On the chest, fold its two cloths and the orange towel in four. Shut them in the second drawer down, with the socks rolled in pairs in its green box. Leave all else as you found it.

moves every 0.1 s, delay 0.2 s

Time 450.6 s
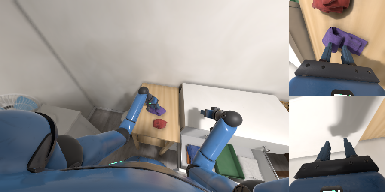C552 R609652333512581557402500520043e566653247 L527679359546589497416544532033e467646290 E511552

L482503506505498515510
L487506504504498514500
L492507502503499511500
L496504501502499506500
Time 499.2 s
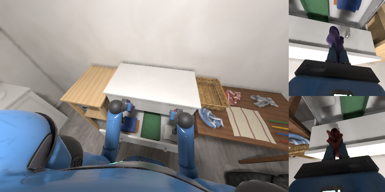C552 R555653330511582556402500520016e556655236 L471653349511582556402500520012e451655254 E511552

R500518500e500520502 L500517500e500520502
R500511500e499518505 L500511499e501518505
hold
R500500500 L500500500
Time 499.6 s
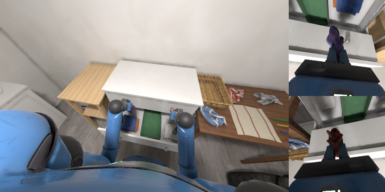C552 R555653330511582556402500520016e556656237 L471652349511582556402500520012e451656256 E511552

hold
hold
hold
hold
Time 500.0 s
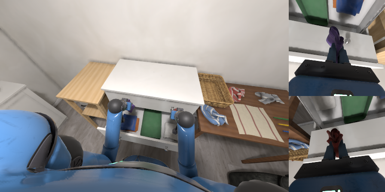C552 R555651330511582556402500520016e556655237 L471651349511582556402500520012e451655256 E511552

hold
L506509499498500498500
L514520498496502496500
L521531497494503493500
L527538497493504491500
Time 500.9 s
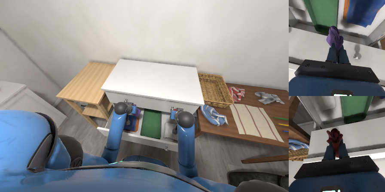C552 R555652330511582556402500520016e556655237 L485671347526586544405516525012e450655252 E511552

L532538498492504491500
L533538499493503492500
L534537500494502492500
L534536500494502492500
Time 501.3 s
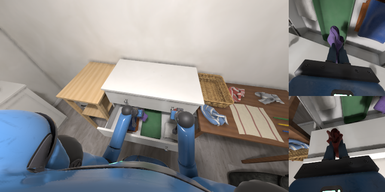C552 R555652330511582556402500520016e556655237 L498687346539586533409530528012e451655254 E511552

L534536501493503492500
L535536501493503492500
L536534502494502493500
L535532502494502493500
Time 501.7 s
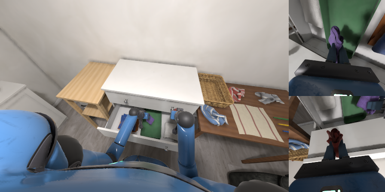C552 R555652330511582556402500520016e556655237 L513704347549584522414543527012e453655260 E511552

L528526502495502494500
L520518502497501495500
L511508502
hold
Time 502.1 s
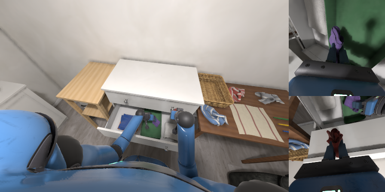C552 R555652330511582556402500520016e556655237 L527718347557581513419553525012e458653270 E511552

hold
L500500499
hold
L499502502499501499500
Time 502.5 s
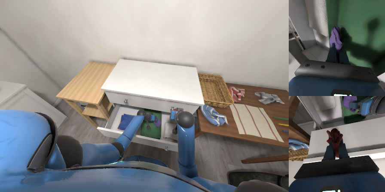C552 R555652330511582556402500520016e556655237 L530720348559580512421555525012e460653272 E511552

L499505504
L498508506500500498500
L497510507501500498500
L497511508501501498500
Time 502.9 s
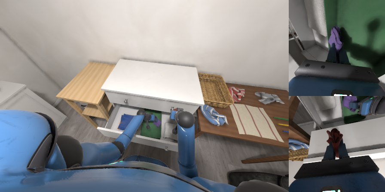C552 R555652330511582556402500520016e556655237 L529723349561579511422557525012e460652274 E511552

L497512507500501498500
L497513506500501497500
L497513505500501497500
L497512505499500497500
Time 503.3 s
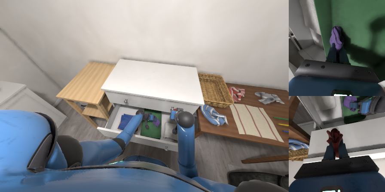C552 R555652330511582556402500520016e556655237 L528728352563577511423559527012e461651278 E511552

L498512505499500497500
L498510504
L499507502500501499500
hold
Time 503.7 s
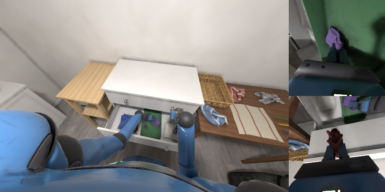C552 R555652330511582556402500520016e556655237 L527734354566574510426562527012e463649285 E511552

L500501499
hold
hold
L501499500500499500510
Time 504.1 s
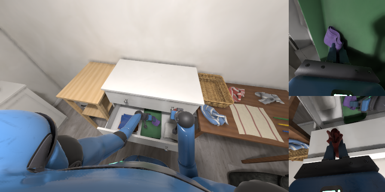C552 R555652330511582556402500520016e556655237 L527735355567574510427562527012e463648286 E511552

L502497500501499501516
L501497499501499502500
L499497500501499502520
L496498501500499503500
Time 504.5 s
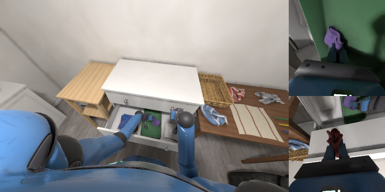C552 R555652330511582556402500520016e556655237 L528734354565575511426561527014e463648285 E511552

L494499501500499504500
L492499501501499506500
L490500502501498508500
L489500503502497508500
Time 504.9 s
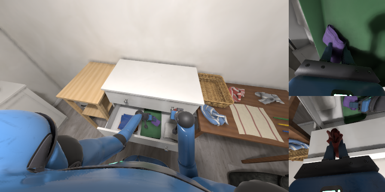C552 R555652330511582556402500520016e556655237 L526733355561578512422557526032e463649283 E511552

L487500503502497509503
L486499502501497510500
L487497501501497511500
L488495500502498511500
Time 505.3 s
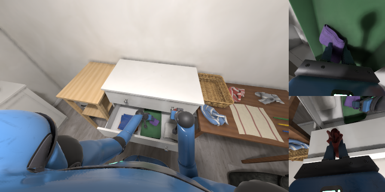C552 R555652330511582556402500520016e556655237 L519733356547586517413543524032e462651279 E511552

L489491499502497511500
L491485497501497511497
L492479495501497510500
L492474492501498509500
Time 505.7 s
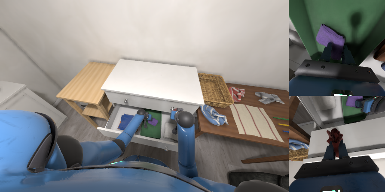C552 R555652330511582556402500520016e556655237 L514729356531593521406527521035e461652275 E511552

L492472491501498507500
L495482494501499504500
hold
L500500499
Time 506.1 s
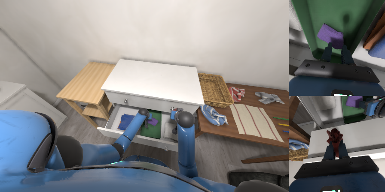C552 R555652330511582556402500520016e556655237 L511718352521595523403517518032e460653270 E511552

hold
L500500500500500500503
L500500500
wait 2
L496502502500499503492
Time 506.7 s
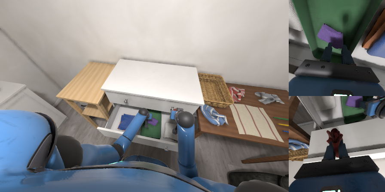C552 R555652330511582556402500520016e556655237 L511719352521595523403517518032e460653270 E511552

L492506504501497506476
L490510507503496509500
L488512508503495512465
L490513507503494513500
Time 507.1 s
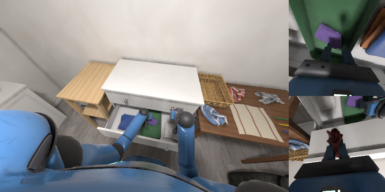C552 R555652330511582556402500520016e556655237 L509720353516596524402512516035e460653270 E511552

L493515506503494512500
L496517506503495509500
L497518506502496507500
L498518504502497506500
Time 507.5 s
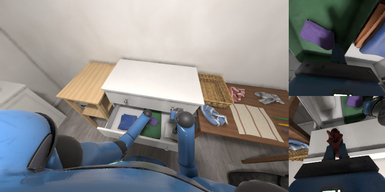C552 R555652330511582556402500520016e556655237 L505726356496596529401493508000e464651275 E511552

L499518503502497504500
L500515501
L501510500
L504505499
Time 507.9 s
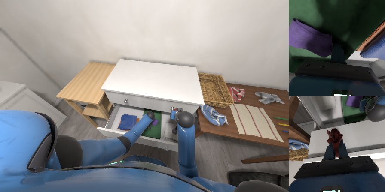C552 R555652330511582556402500520016e556655237 L504735358486594531401484502000e469649280 E511552

L508503498500501500500
L509503498
L509503497499501500500
L509503498
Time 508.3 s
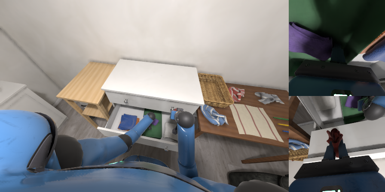C552 R555652331511582556402500520016e556655238 L506737359485594532401484502000e472648282 E511552

L508503497499502500500
L508503497
L509503498500501500500
L509503498500501500500
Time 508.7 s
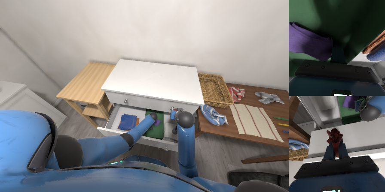C552 R555652330511582556402500520016e556655237 L511737358486594532401483505000e474647284 E511552

L509503497
L509503497500501500500
L508504497499501500500
L504504498499501500500
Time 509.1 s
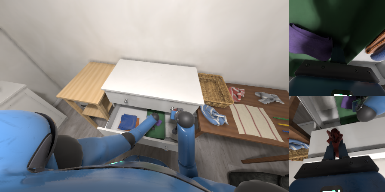C552 R555652330511582556402500520016e556655237 L514737358486594532402484506000e476646284 E511552

hold
hold
hold
hold
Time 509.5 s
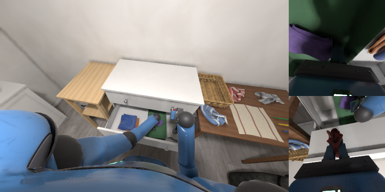C552 R555652330511582556402500520016e556655237 L517737357486594532402483507000e478645285 E511552

L497504499
L494504499
L490503500
L488503501
L488503501
L488503500
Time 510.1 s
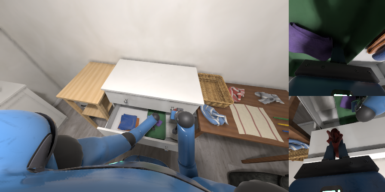C552 R555652330511582556402500520016e556655237 L514737357487594532402484507000e476646284 E511552

L489502501
L489502501
L489502501
L490502501
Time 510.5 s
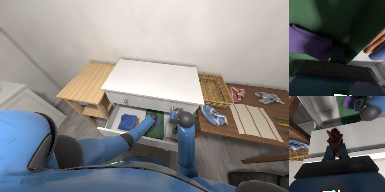C552 R555652330511582556402500520016e556655237 L510737358487594532402484507000e474647283 E511552

L490502500
L489502501
L491502501
hold
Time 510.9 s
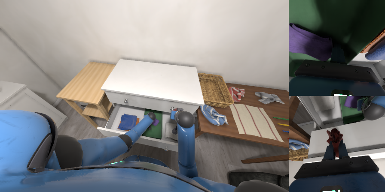C552 R555652330511582556402500520016e556655237 L506737359487594532402484507000e471648281 E511552

hold
L500498499
L502496499
L506497500501500500500
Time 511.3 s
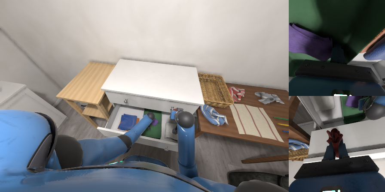C552 R555652330511582556402500520016e556655237 L505737359487594532402484507000e470648281 E511552

L508499499
L509500498
L509499499
L509499499
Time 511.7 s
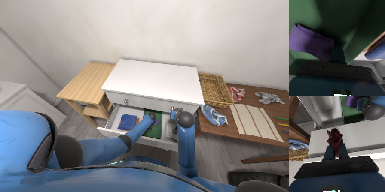C552 R555652330511582556402500520016e556655237 L508736358487594532402483507000e471648281 E511552

L508500499
L508500499
L509500498
L509500498
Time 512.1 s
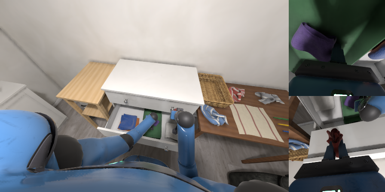C552 R555652330511582556402500520016e556655237 L512736358486594532402483507000e474647282 E511552

L509499498
L508499498
L507500498
L505500499
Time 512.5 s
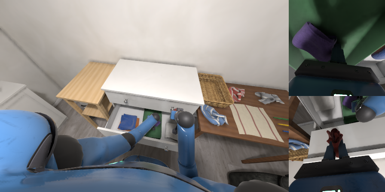C552 R555652330511582556402500520016e556655237 L516736357486594532402483507000e476646283 E511552

hold
hold
hold
L502500500499502497500
L505500500499504494500
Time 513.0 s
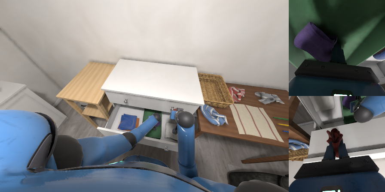C552 R555652330511582556402500520016e556655237 L517736357487594532402483507000e477646284 E511552

L505500499499505492500
L505499499499505492500
L505499500499504493500
L506499500499504493500
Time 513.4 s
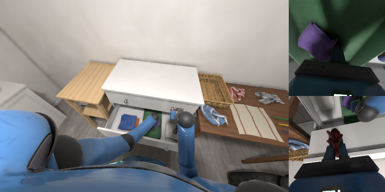C552 R555652330511582556402500520016e556655237 L519736356497595531401493513000e475647282 E511552

L506499499498505492500
L505499499498505493500
L503500500499503496500
hold
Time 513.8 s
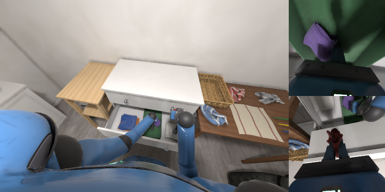C552 R555652330511582556402500520016e556655237 L522736356511595529402505521000e471649281 E511552

hold
hold
L497498500500500498500
L494496499500501496500
L491494499500501495500
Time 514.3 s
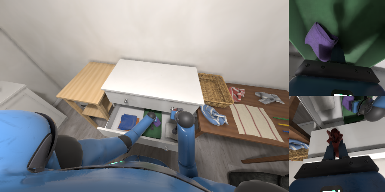C552 R555652330511582556402500520016e556655237 L522735356513595528403507522000e470649280 E511552

L489492499500501495500
L489490499500501496500
L489489499499501498500
L490489499499501498500
